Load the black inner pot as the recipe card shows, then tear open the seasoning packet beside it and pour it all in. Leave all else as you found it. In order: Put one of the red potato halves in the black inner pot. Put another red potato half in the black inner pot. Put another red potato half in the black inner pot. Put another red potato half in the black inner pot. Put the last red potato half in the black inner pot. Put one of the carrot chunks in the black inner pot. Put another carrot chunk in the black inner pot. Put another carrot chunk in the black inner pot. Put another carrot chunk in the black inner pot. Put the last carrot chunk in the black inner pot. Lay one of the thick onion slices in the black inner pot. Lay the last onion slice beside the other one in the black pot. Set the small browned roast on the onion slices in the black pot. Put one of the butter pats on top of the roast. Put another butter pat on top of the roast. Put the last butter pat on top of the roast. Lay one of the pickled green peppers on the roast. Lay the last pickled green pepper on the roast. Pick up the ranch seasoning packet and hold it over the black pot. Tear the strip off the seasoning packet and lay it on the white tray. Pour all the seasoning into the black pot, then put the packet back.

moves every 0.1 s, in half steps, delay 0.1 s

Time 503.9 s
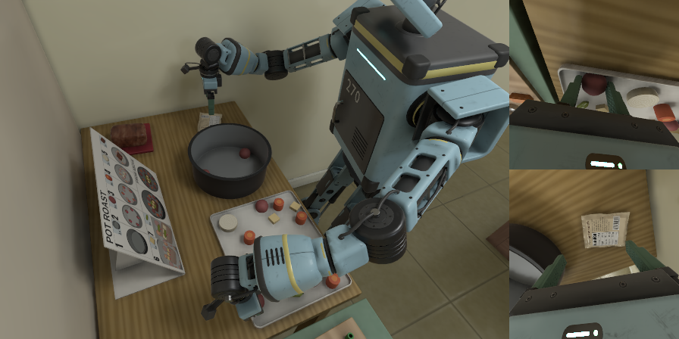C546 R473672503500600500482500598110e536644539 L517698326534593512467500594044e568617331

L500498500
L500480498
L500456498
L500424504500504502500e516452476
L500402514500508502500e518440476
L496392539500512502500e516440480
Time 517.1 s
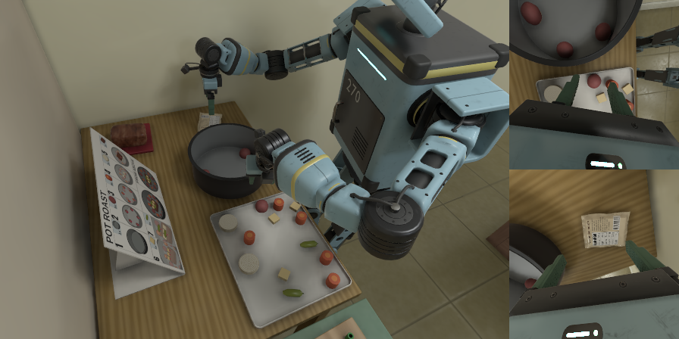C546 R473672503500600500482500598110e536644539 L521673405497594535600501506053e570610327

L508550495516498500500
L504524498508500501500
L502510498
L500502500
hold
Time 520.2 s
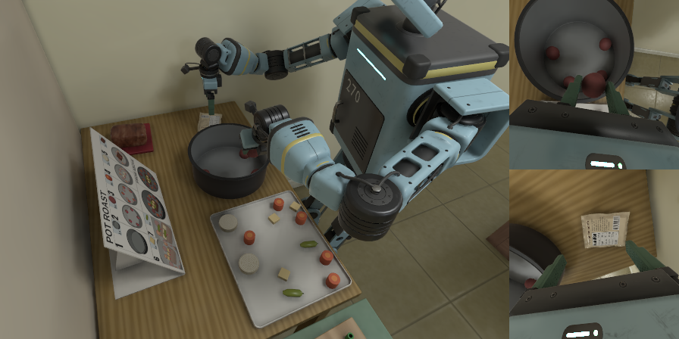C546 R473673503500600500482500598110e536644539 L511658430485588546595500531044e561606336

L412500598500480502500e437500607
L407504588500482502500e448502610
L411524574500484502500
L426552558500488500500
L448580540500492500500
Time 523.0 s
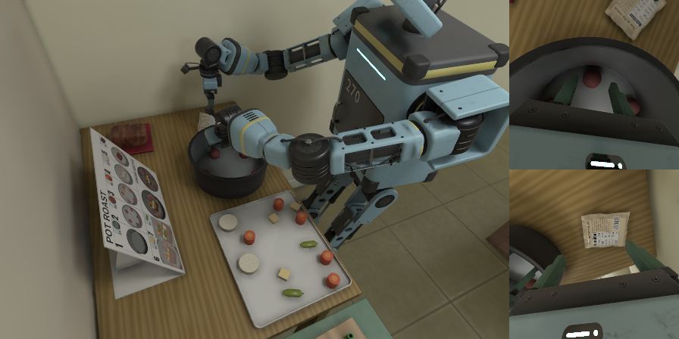C546 R473672503500600500482500598110e536644539 L481684459477590538586501550057e543619381

L542426407474502485500
L542452387474502483500
L543476373474502483500e516462428
L542492369474502485500e521468429
L542500367472502485500e525474431
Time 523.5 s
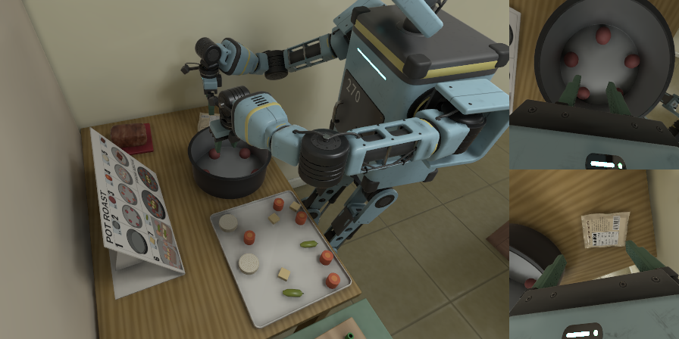C546 R473673503500600500482500598110e536644539 L491667437488597520587500549048e545604364

L542504367472500485500e527480437
L542510367472500483500e530486440
L542518369472502483500e530490446
L543534373472502483500e527498455
L539544379470502483500
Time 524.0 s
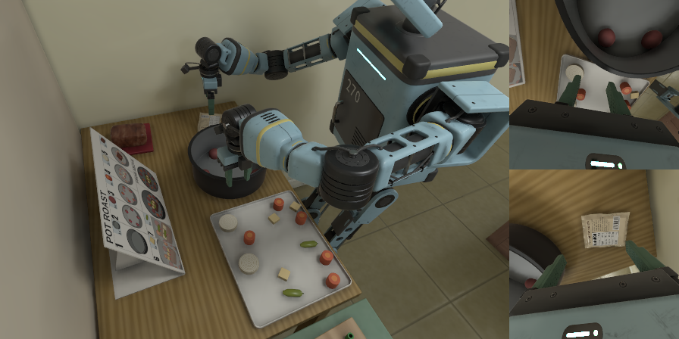C546 R473672503500600500482500598110e536644539 L503669398503600493588501548048e552599347

L535556396472502485500
L529562416476502486500
L520554442481500490500
L512536466487500493500
L506520485
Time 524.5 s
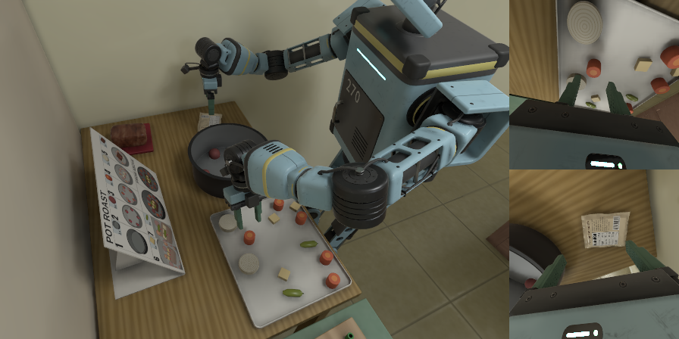C546 R473673503500600500482500598110e536644539 L512683373516594471588500547048e557604341

L502508496
hold
hold
L500514500
L500528500500500500497
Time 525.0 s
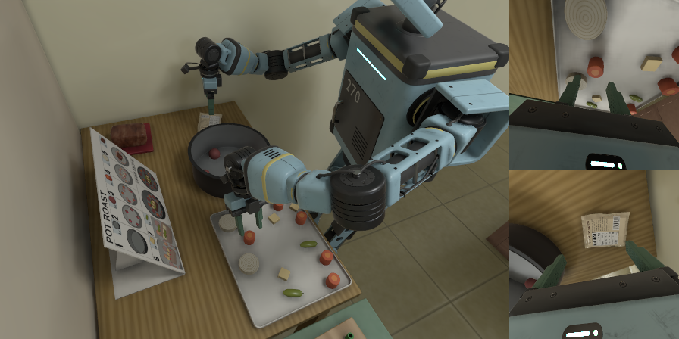C546 R473672503500600500482500598110e536644539 L513685371517593469588500547048e557605341

L500540500
L500544500498500500497e493516513
L500540500
L500528500500500500497
L500514500
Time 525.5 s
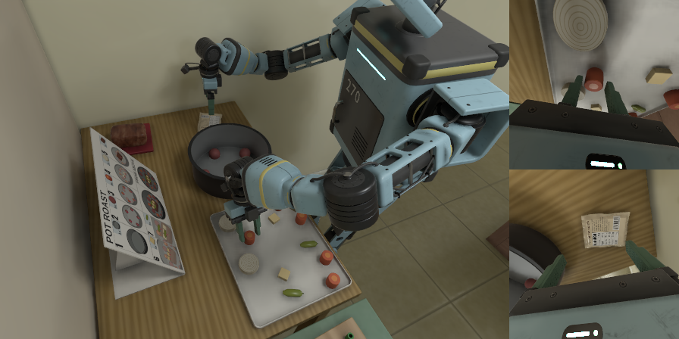C546 R473673503500600500482500598110e536644539 L513695371517593468588500547041e555610344

L500504498500500500497
L500500500
L500500500500500500497
hold
L502500500500500500497
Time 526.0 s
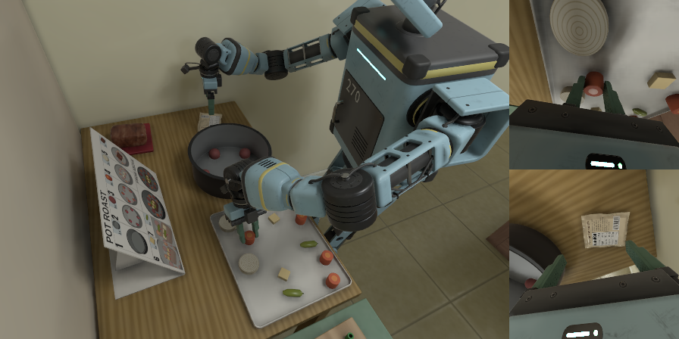C546 R473672503500600500482500598110e536644539 L512697371517593468588500547033e555611344

hold
L500498500
L498482500
L498460500500502500500
L498432502500510500500
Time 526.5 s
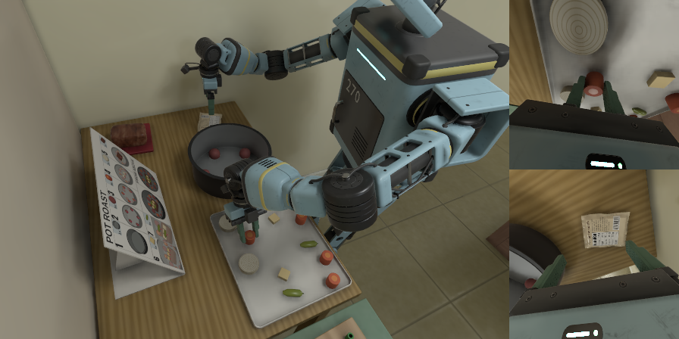C546 R473673503500600500482500598110e536644539 L513695371517593468588500547033e555610344

L495412509502520500500
L487400528504532502500e500442496
L477402549506540499500e491442513
L466418576508544499500e478456535
L460440597510544499500e469474552
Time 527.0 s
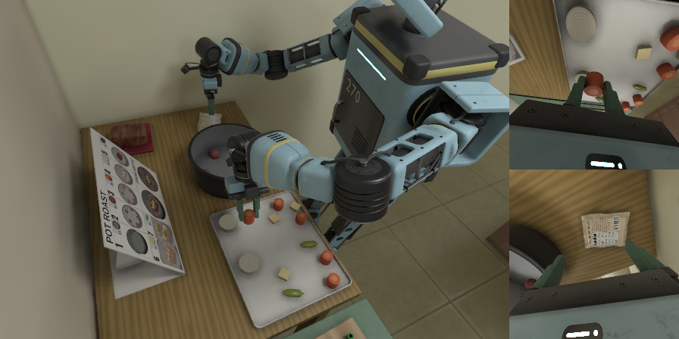C546 R473672503500600500482500598110e536644539 L510672377509594468597500526033e556597342

L457466609512544499500e463490564
L454480614514544498500e462498573
L454494616514540498500e462508579
L454500616512538499500e467514584
L454516612510540501500e471520590
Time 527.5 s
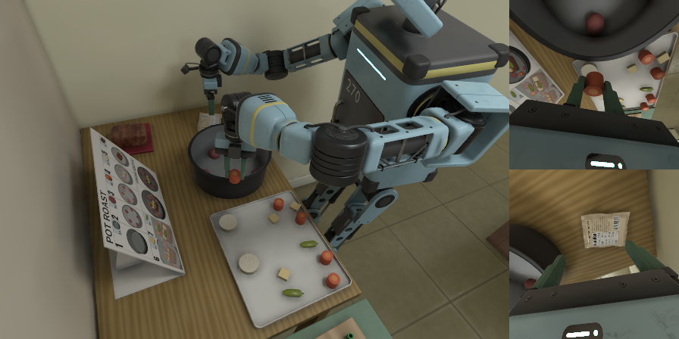C546 R473673503500600500482500598110e536644539 L498663405499597477599498486033e546594360

L452534600506540503500
L455560565497532506500
L463584528489524507500
L470594497483516510500
L478592478483510512500
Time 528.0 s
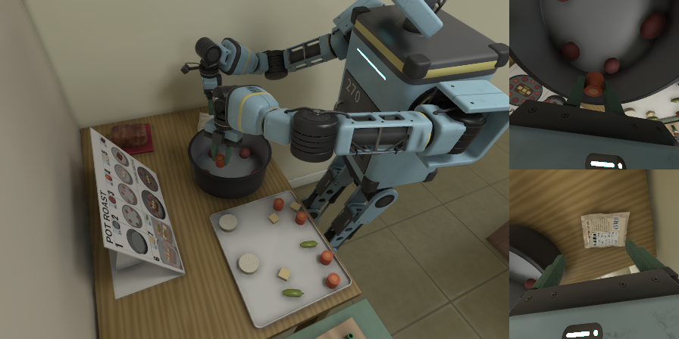C546 R473673503500600500482500598110e536644539 L486675426490597479589499455033e541603382

L485578473485506510500e502536520
L490562479491504507500e504528518
L493546487494502505500e503524514
L495534492
L500522496
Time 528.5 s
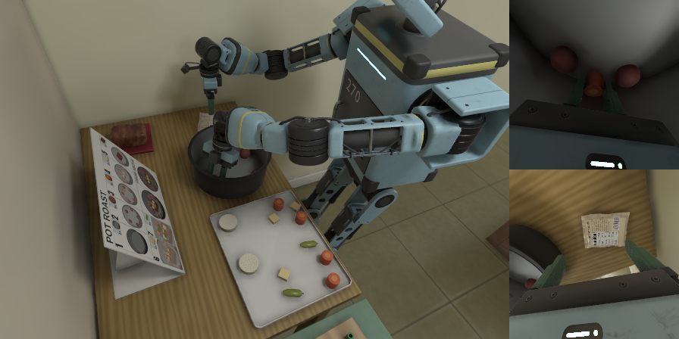C546 R473672503500600500482500598110e536644539 L482694422482593469587500450033e542613388

hold
hold
hold
L500500500500498500512
hold
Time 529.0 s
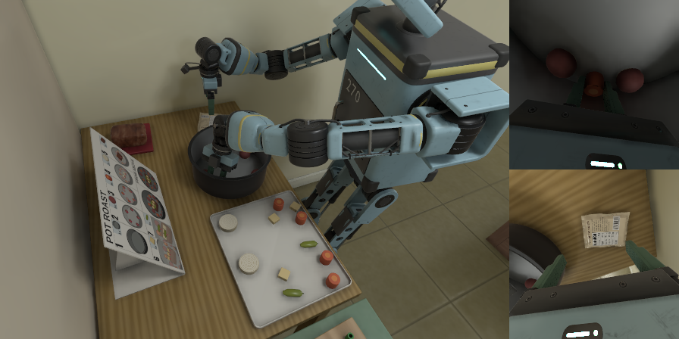C546 R473672503500600500482500598110e536644539 L482696421482593469587500450033e542615389

L500500500500500500500
hold
L500500500
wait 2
L502480504
L505456508502500498500
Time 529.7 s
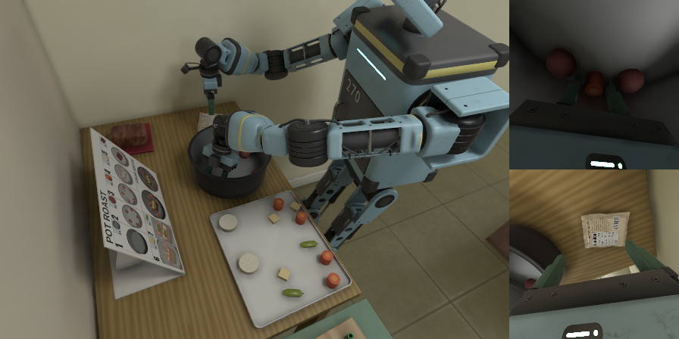C546 R473673503500600500482500598110e536644539 L482696421482593469587500451045e542615389

L510428517510502495500
L517410528517502490500
L524394534521502488500
L536392532521504488503e500440464
L559418510508506495500e505442451
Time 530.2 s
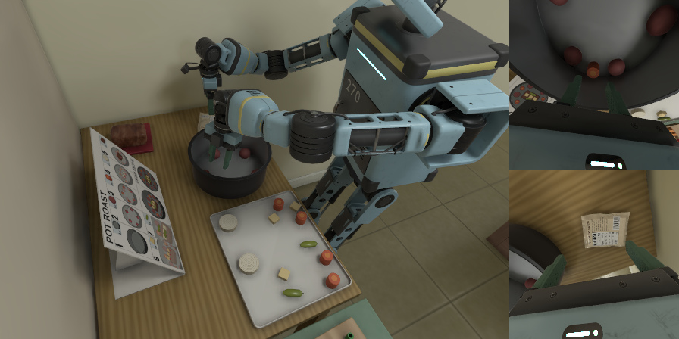C546 R473672503500600500482500598110e536644539 L486676427487597479586500449045e541604382

L585448485494506503500e510450443
L603478463485506508500
L609490448481504510500
L608500434483504510500
L603504427489506507500
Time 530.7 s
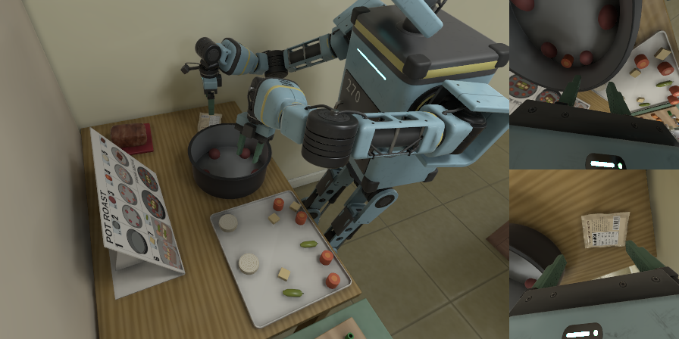C546 R473672503500600500482500598110e536644539 L511663421482595474583501444048e544592367

L595528425494506503500
L585558434498506500500e526520441
L567582453500506498500e516536462
L549586471
L531572485500504498500
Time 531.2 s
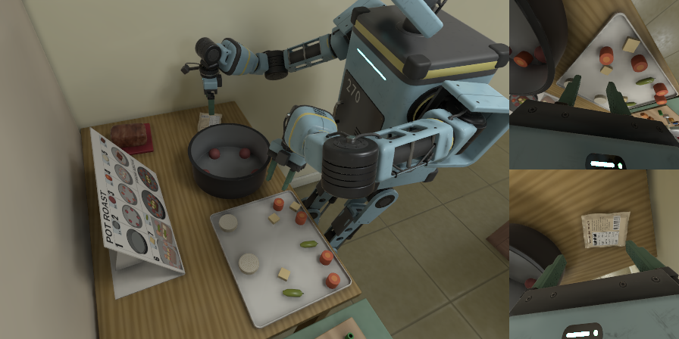C546 R473673503500600500482500598110e536644539 L533676405478593472580501440048e551594350

L517550492
L508526497
L504512500
hold
hold
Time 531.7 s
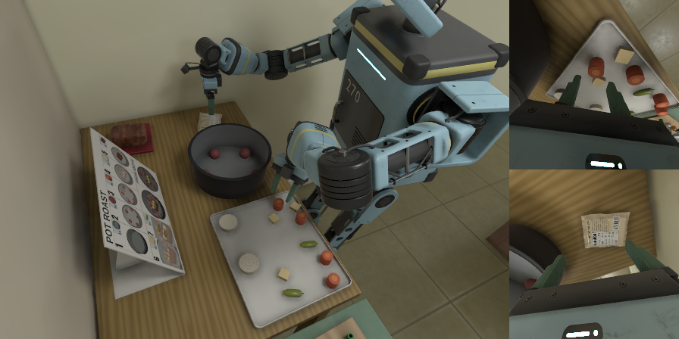C546 R473672503500600500482500598110e536644539 L536685403478593472579500438048e551601349

hold
L502522498500500500497
L502546498
L502554500500500500497
L500546500
L500526500500500500497
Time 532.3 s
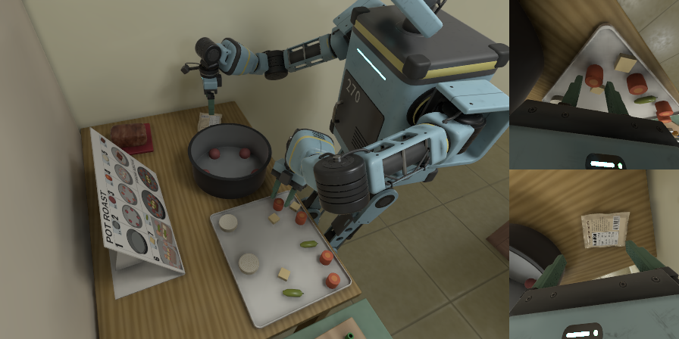C546 R473673503500600500482500598110e536644539 L537693403478593472579500439042e551607350

L500508500
L500500500500500500497
hold
L500500500500500500497
hold
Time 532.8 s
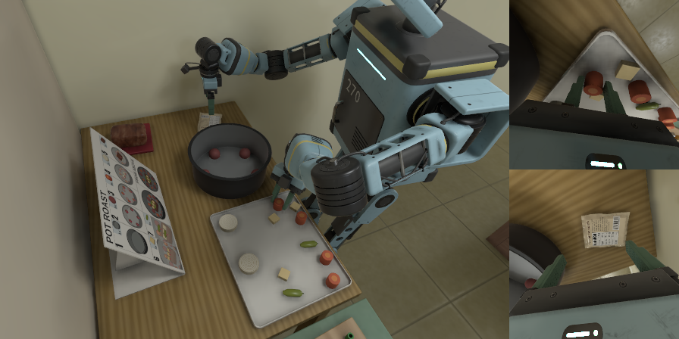C546 R473672503500600500482500598110e536644539 L537696403478593472579500439036e551609351

L500498500500500500497
L500480500
L500454500500504500500
L494422503500514500500
L487400509500524500500e503422490
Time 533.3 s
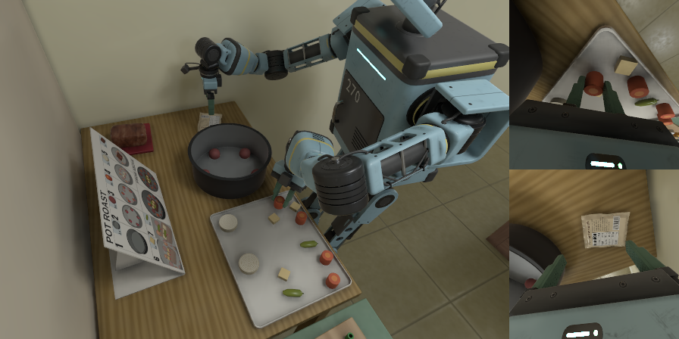C546 R473672503500600500482500598110e536644539 L537692403478593472578500438033e551606350

L467392526500536500500e502416502
L444398544498544500500
L420420561498548500500
L405448573500550498500
L396470580500548500500
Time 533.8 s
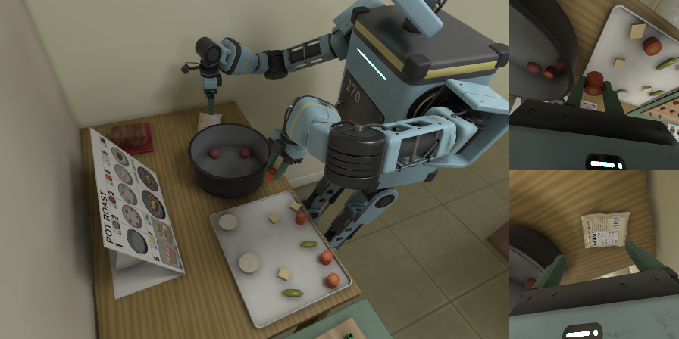C546 R473672503500600500482500598110e536644539 L528667410470593479557500418033e551587352

L392486584500546502500
L392498584500544500500
L392502584500544500500
L394510582502544502500e476526577
L399524575502540502500
